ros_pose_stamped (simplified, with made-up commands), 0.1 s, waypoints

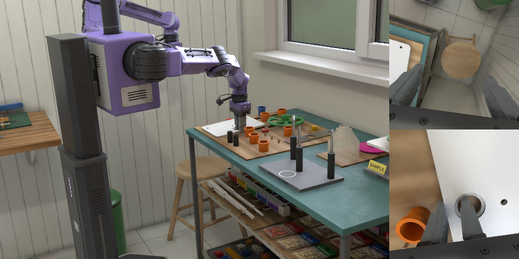R 583 30 25, 0 0 -100, 12 99 0, 23. L 454 354 266, 0 0 -100, 0 100 0, 94. Base. Camera -528 -1541 634, 47 83 -30, 86 -51 -7
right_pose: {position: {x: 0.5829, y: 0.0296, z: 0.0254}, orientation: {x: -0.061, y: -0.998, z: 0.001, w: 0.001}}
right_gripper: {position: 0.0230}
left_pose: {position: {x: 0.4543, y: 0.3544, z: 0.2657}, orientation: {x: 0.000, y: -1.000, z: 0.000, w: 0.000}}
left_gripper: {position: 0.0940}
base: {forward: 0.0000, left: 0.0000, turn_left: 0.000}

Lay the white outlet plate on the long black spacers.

right_pose: {position: {x: 0.5802, y: 0.0229, z: 0.0575}, orientation: {x: -0.064, y: -0.998, z: 0.002, w: 0.001}}
right_gripper: {position: 0.0000}
left_pose: {position: {x: 0.4543, y: 0.3545, z: 0.2657}, orientation: {x: 0.000, y: -1.000, z: -0.001, w: 0.000}}
base: {forward: 0.0000, left: 0.0000, turn_left: 0.001}
